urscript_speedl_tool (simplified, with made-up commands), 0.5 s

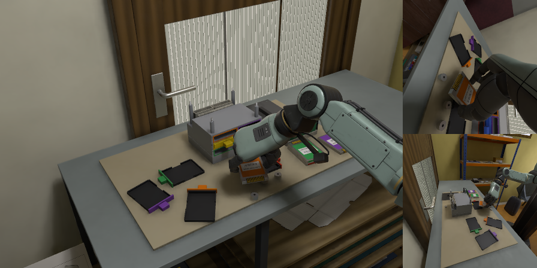R 93 587 774, -2 87 49, -99 4 -11, 39, tips 19 18 149, 20 96 150, 8 54 75, -14 51 67. Base. Camera 654, -3 53 85, 100 6 0

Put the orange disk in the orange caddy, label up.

speedl(in_tool([0.098, 0.209, -0.026, 0.16, -0.02, 0.22]), a=5)
rq_move(204)
set_thumb([0.000, 0.000, 0.000])
set_index([0.000, 0.000, 0.000])
set_middle([0.000, 0.000, 0.000])
set_ring([0.000, 0.000, 0.000])
set_base([0.000, 0.000, 0.000])
